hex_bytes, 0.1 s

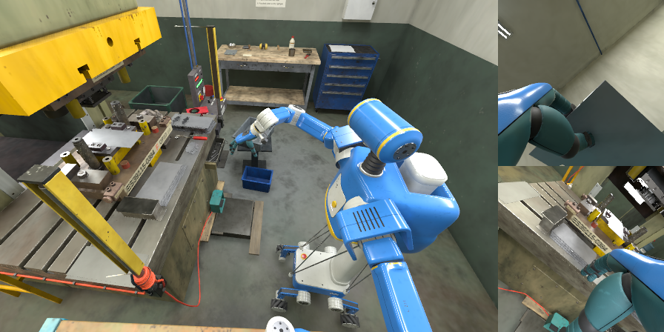R -24 666 774, 1 100 1, -98 1 19, 96, tips 15 -12 123, 21 106 124, 4 106 125. L 13 591 -141, -20 26 -94, 6 96 26, 0, tips 15 -38 124, 21 -49 125, 4 -51 125. Base. Camera 1336, 0 70 72, 100 0 0

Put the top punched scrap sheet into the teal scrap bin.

800800800800800800000800800800800800800800800800800800800800800800FE780080080080080080080080080084490D875
